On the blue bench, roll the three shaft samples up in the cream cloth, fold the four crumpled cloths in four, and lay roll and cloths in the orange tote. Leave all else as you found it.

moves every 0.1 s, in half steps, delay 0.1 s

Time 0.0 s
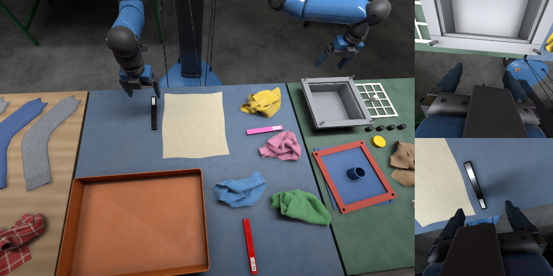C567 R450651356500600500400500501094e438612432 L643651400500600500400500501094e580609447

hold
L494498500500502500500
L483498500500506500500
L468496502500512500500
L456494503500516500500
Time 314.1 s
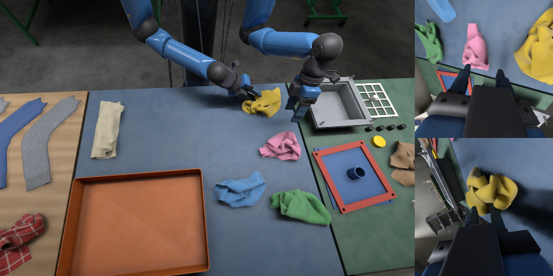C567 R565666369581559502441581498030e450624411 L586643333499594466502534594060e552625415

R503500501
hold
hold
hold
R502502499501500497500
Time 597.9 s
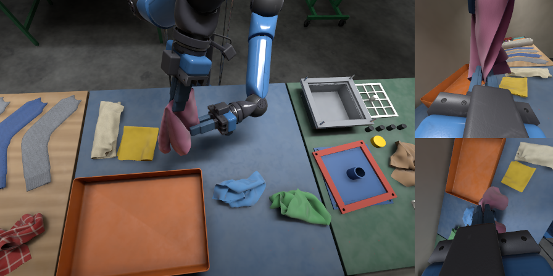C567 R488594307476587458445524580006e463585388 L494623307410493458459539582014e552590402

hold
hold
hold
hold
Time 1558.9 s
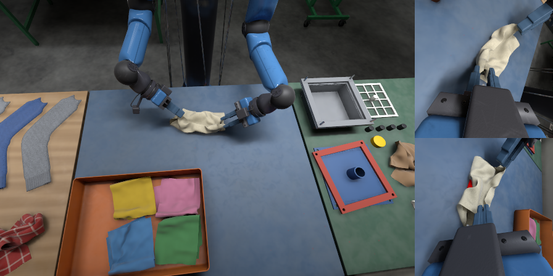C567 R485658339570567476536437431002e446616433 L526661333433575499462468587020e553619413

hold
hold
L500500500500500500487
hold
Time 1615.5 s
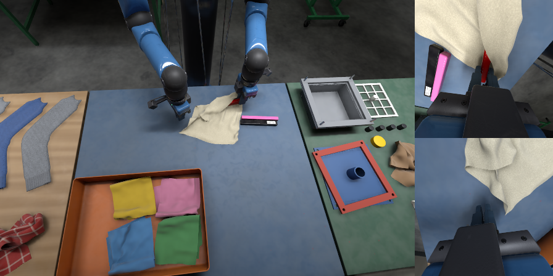C567 R483670344500600500557500418008e446619414 L548673367500600500472500596015e557612446

R522486513500468500519
R525486514500468500500
R525488514500468500507
R527490513500468500500
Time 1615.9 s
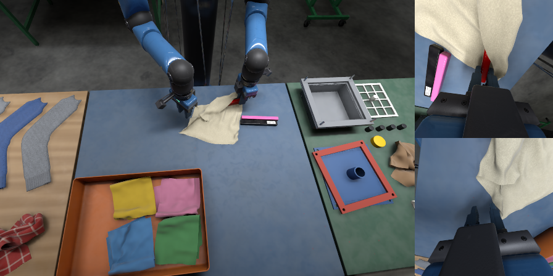C567 R488667347499600500576500435034e446619413 L548673367500600500472500596015e557612446

R527488513500468500507
R525488514502468499500
R524488512502470499503
R519492510499476498500
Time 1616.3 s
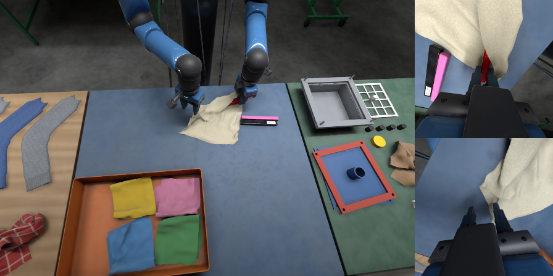C567 R494665349499600500589501455045e446619412 L548673367500600500472500596015e557612446

R514494507499484498500
R506498504500492500500
hold
hold
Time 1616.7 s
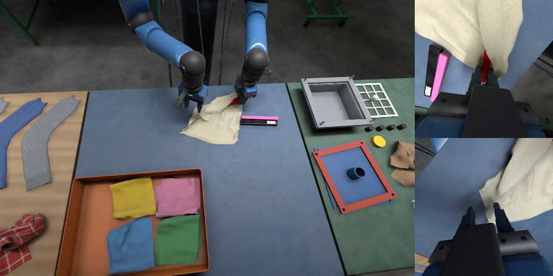C567 R496664351500600500593500464045e447619412 L548673367500600500472500596015e557612446

hold
R504500499500506500500
R507500497500514500500
R513502495500524500500
R519504493500532500500
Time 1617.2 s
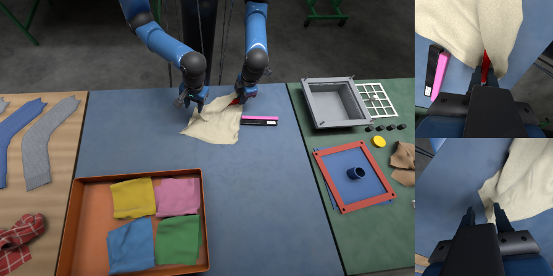C567 R497664350500600500592500460045e447618411 L548673367500600500472500596015e557612446

R520504490500534500500
R518504491500536500497
R519504493500536500497
R519504493500534500500
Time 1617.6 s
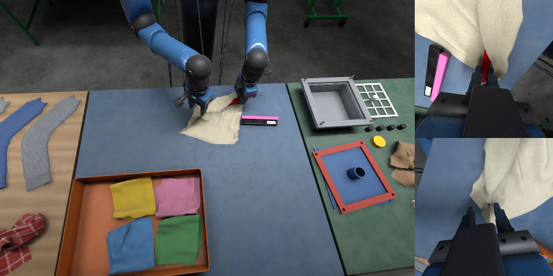C567 R501665348500600500578500438045e450618409 L548673367500600500472500596015e557612446

R520502492500534500500
R520504492500534500500
R518506491499534498500
R518508491499536498500
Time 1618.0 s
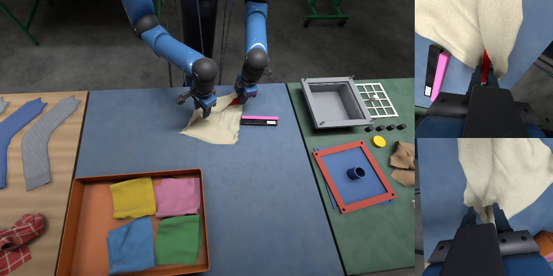C567 R506666346499600500557500418042e453618405 L548673367500600500472500596015e557612446

R517512493500536500500
R516516496500534500500
R517516495500534500500
R516518496500534500500
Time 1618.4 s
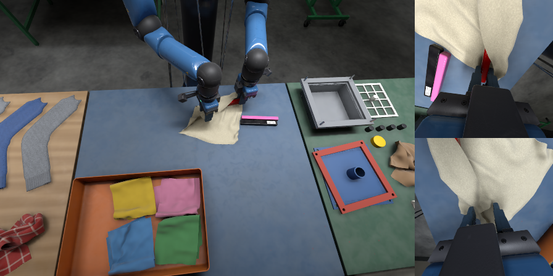C567 R509668345500600500536500407042e455617403 L548673367500600500472500596015e557612446

R511522496500526500500
R507522497499516498500
R504516499
R502512499500502500500
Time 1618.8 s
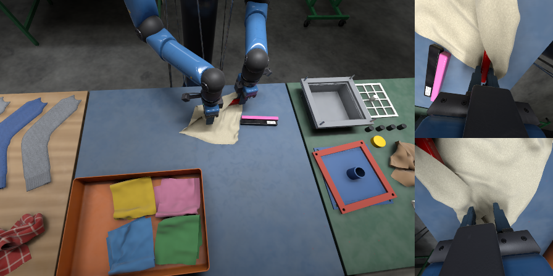C567 R512673344500600500517500401042e457617402 L548673367500600500472500596015e557612446

hold
R500502500500500500497
hold
hold
